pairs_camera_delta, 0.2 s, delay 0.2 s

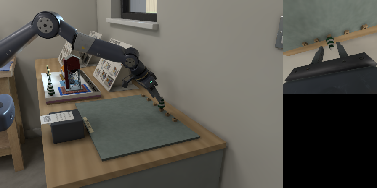R 67 12 1080, 50 71 49, -41 -31 86, 44. Base. Camera 452, 1 -94 -33

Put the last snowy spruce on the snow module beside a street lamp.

position x=+1 y=+3 z=+3 rotation rx=-0.1 ry=+0.1 rz=-0.1
